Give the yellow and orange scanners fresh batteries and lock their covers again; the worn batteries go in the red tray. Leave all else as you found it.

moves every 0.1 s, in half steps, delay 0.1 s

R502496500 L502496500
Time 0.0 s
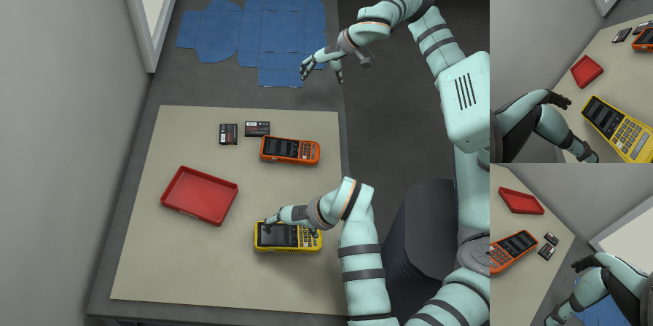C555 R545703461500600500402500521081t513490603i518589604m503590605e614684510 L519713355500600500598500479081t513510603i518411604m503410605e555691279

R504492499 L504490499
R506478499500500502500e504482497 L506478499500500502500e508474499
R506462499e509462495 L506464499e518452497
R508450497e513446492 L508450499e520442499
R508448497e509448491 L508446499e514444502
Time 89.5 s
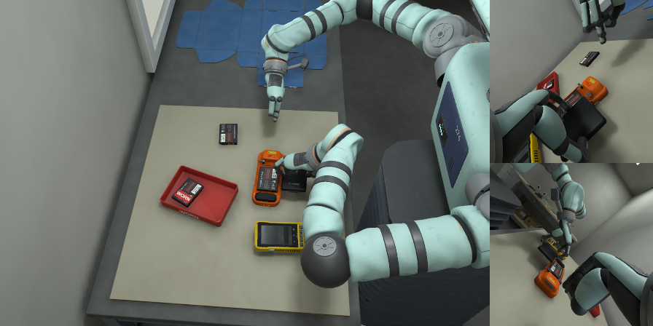C555 R513719441493592461486460409000t518537567i514540605m505537562e581683514 L522730403504599511599497485036t513494595i512428595m505462553e531677322

L438498510518500496500
L456498508514500496500
L472498506510500498500
L488498500506500500500
L498498498
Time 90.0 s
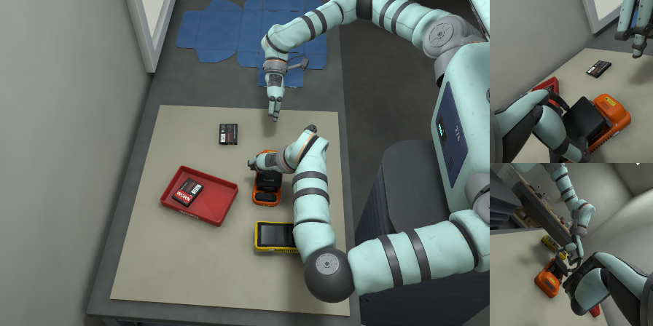C555 R513719441493592461486460409000t518537567i514540605m505537562e581683514 L509730406509597523599495484036t513494595i512428595m505462553e532681317

hold
hold
L506504500500502506500
L508512500498502510500
L508514500498502508500
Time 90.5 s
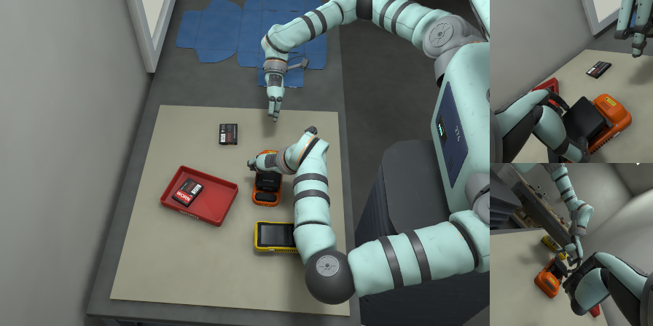C555 R513719441493592461486460409000t518537567i514540605m505537562e581683514 L509731406506597524599498484036t513494595i512428595m505462553e532682316

L504510498498502504500
L502506496498500500500
L500502494498500500500
L500498492496500500500
L502500492494500502500
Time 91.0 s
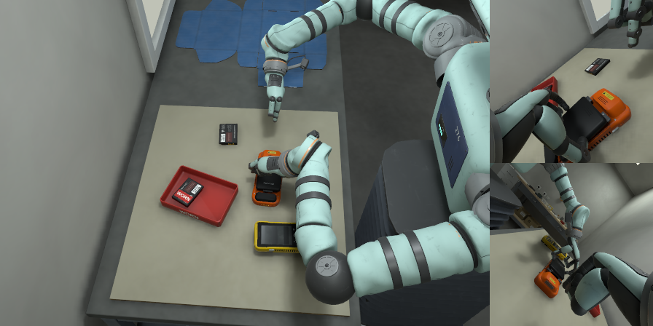C555 R513719441493592461486460409000t518537567i514540605m505537562e581683514 L509734406504598522598500483036t513494595i512428595m505462553e533684317

L502506498490500502500
L502510502486500502500e494490526
L498506502490500502500
L496502500496498502500
L498502498496498506500
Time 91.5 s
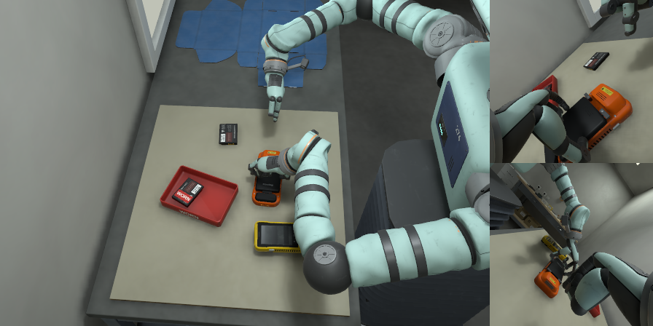C555 R513719441493592461486460409000t518537567i514540605m505537562e581683514 L508736405502599513599500483036t513494595i512428595m505462553e532682321

L502502498498500510500
L502502496500500508500
L502502494500500504500
L502502492496500502500
L500502492494500502500t500489499i501511498
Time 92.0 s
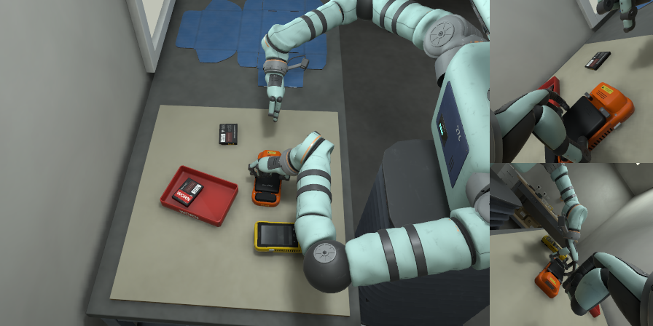C555 R513719441493592461486460409000t518537567i514540605m505537562e581683514 L508736405497599511598505483036t514494594i513427595m505462553e532682322

L500502492t499497500i500504500
Lt499501501i500499501
Lt499502502i500498502
Lt499502503i500497503
Lt499503504i499496504
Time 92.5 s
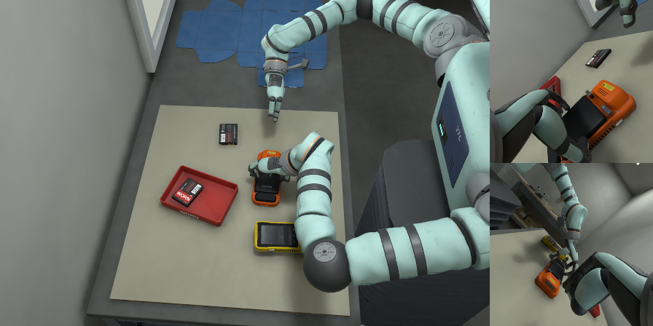C555 R513719441493592461486460409000t518537567i514540605m505537562e581683514 L508736404497600508598505483038t515495595i513427596m505462553e532682322

Lt498505506i500495505
Lt498505506i500497504
Li500499502
Lt499505502
L502498498t499501501i500499502m500501502
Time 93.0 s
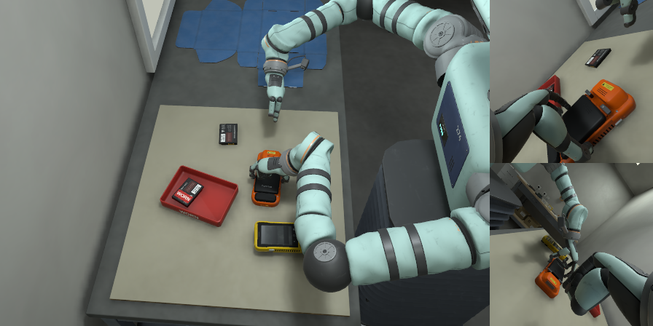C555 R513719441493592461486460409000t518537567i514540605m505537562e581683514 L508737404497600508598504483046t513500602i513421602m505462553e532682322

L504486498t501505503i501495504m500501505
L504474496t501508502i501490501m500501506
L500468486492498498500t500508500m500500505
R500498490 L496468474484496496500i500496499m500500504
R494502454 L494478464488498496500m500500503
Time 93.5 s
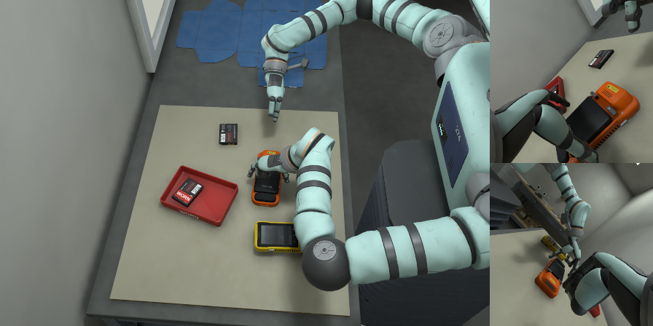C555 R513719441493592461486460409000t518537567i514540605m505537562e581683514 L508732402498600504599503484059t513509604i513411604m505463560e531679321

R488506416 L494492460494500498500
R486514402500500498500 L498498472t500501500
R488520406e448522456 L500498488i500501500
R492520426e460516462
R496514450
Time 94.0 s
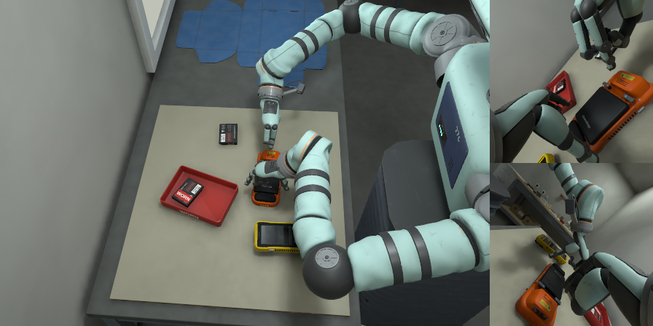C555 R510724419494592461486461409000t518537567i514540605m505537562e570687505 L506731395499600500599501484061t513511603i513411604m505463562e531676317

R498506474
R502500492
hold
hold
hold
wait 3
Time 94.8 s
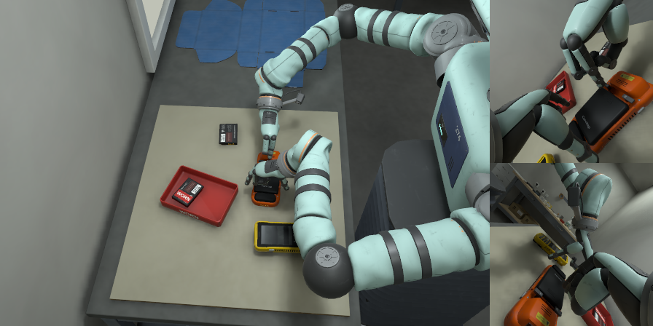C555 R509725415494592461486460409000t518537567i514540605m505537562e567689502 L507731396499600500599501484061t513511603i513411604m505463562e531676317

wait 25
Lm500500502
Li502500500m499498515
Li503500500m498486532
Li504499500m498459538
Lm499450526
Lm500467510
Li501500501m500482501
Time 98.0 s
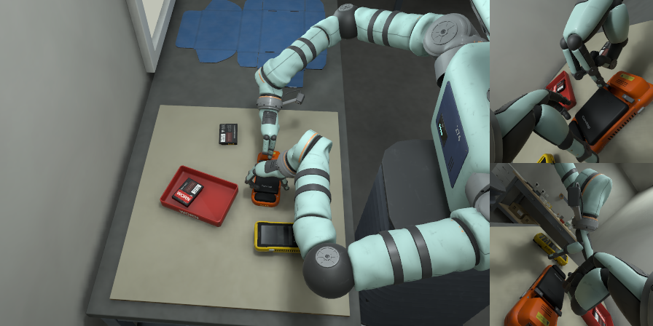C555 R509725415494592461486460409000t518537567i514540605m505537562e567689502 L507731396499600500599501484079t513511603i517410604m503429605e531676317

hold
L502498498
L502514498
L500536496502498498500
L500538496
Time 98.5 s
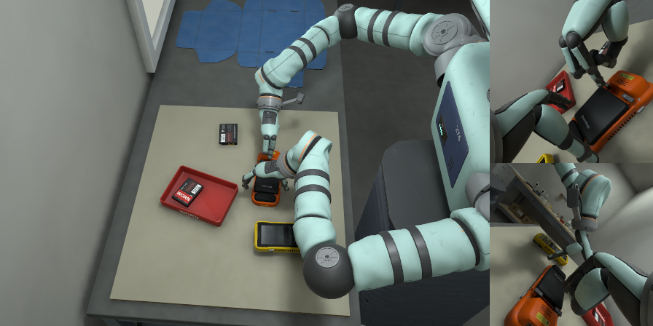C555 R509725415494592461486460409000t518537567i514540605m505537562e567689502 L507732395499600500599501484081t513511603i518411604m503411606e531677317

L500528498
L502516498
L502506498
L504502500
hold
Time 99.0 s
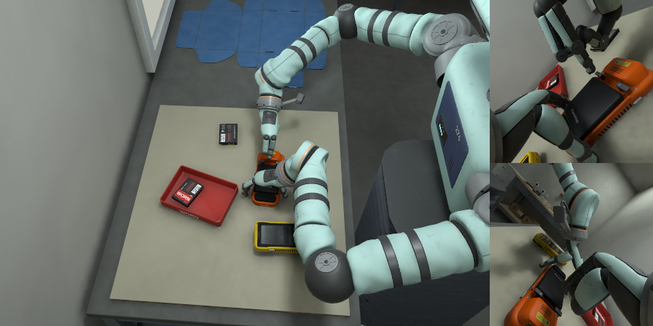C555 R509725415494592461486460409000t518537567i514540605m505537562e567689502 L506739395500600500599500485081t513511603i518411604m503411606e533682317

hold
Lt500498500i500505501m500501499
Lt500493501i500511501m500507499
Lt500488501i500515501m500511500
Lt500487501i500507500m500513500
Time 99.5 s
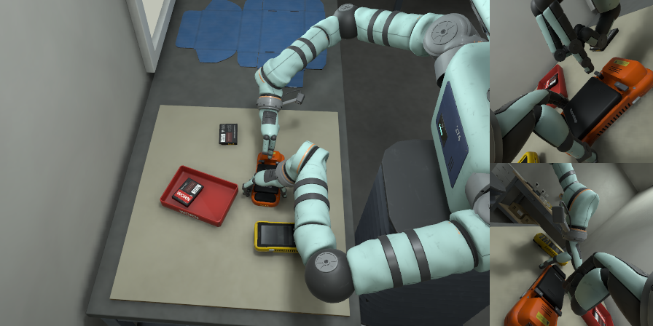C555 R509725415494592461486460409000t518537567i514540605m505537562e567689502 L506740395500600501599500485076t513506604i518419605m503416605e533682317

Lt500499500i500498500m500506500
L502496498t500494501i500504501m500501500
Lt500478501i499516501m500506500
Lt501462497i499524499m500511499
R502498498 Lt502457494i499528498m501514499
R500512494
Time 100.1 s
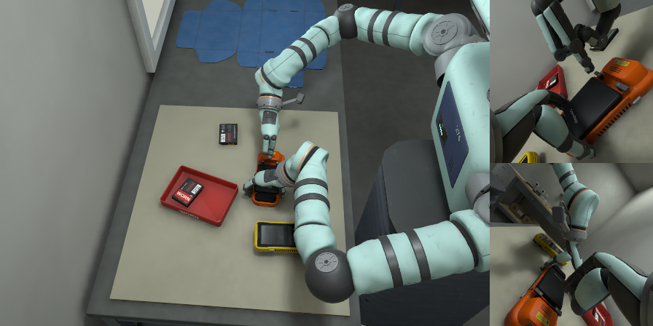C555 R509725415494592461486460409000t518537567i514540605m505537562e567689502 L506740395500600501599500485068t513502604i518421605m503421605e533682317

R496530488502500502500 Lm500514499
R496532488 Lm500515499
R500522492
R502512498
R502506498
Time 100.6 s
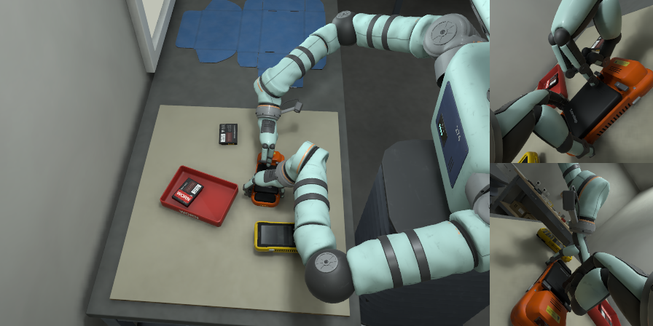C555 R508732413493592462486461409000t518537567i514540605m505537562e566693499 L506740395500600501599500485068t513501605i518421605m503420605e533682317

R502504498
R502504498
R502506498
R502508498
R502510498
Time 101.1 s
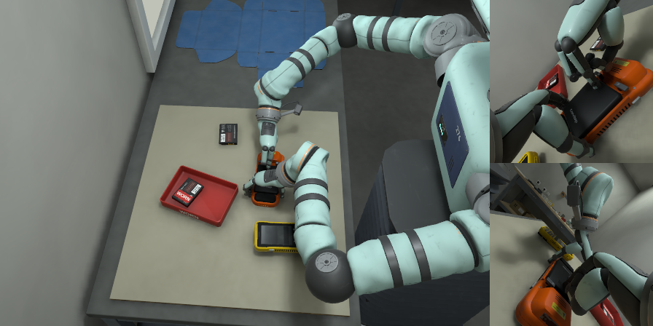C555 R508734413493592461486461409000t518537567i514540605m505537562e566694499 L506740395500600501599500485068t513501605i518421605m503420605e533682317

R502514496
R500516496
R500518496
hold
hold
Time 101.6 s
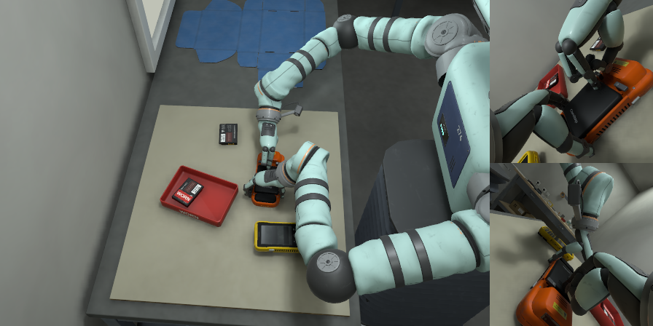C555 R508734413493592461486460409000t518537567i515539604m505537562e566695498 L506740395500600500599500485068t512501605i518421605m503420605e533682317

R502508500
R502496502
R502482508
R504468516
R508466524
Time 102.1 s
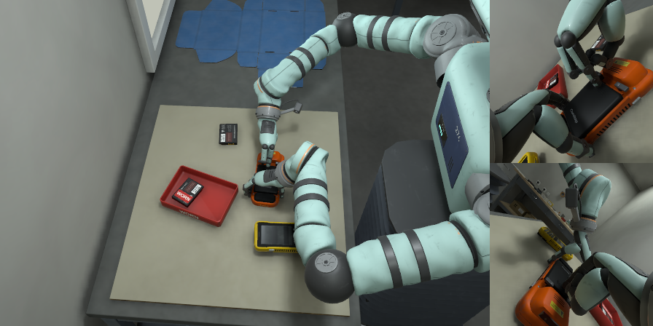C555 R508732414493592461486461409000t518537567i514540605m505537562e567694499 L506740395500600501599500485068t512501604i518421605m503420605e533682317

R510470530
R506480522
hold
hold
hold
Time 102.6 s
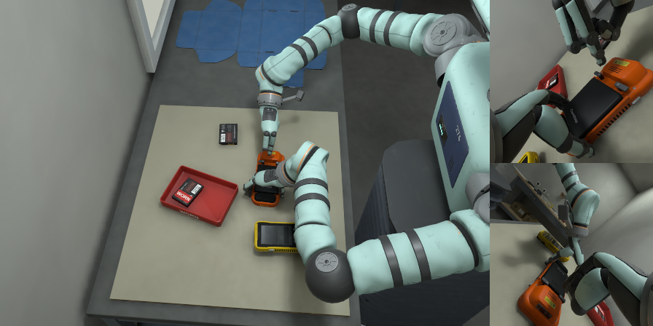C555 R509727420493592462486461409000t518537567i514540605m505537562e569690503 L506740395500600501599500485068t512501604i518421605m503420605e533682317

R480504506e486500488
R458512514
R464520510500500498500
R480522504
R492518500
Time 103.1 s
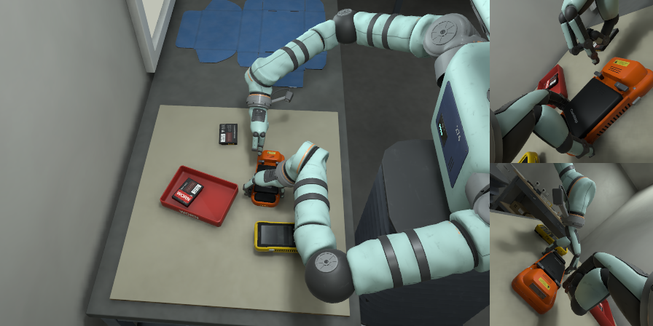C555 R502731422494592461486461409000t518537567i514540605m505537562e566692500 L506740395500600501599500485068t512501604i518421605m503420605e533682317

R502514496 Lt504459494
R506506490
R506500486
R502498486
R500496486
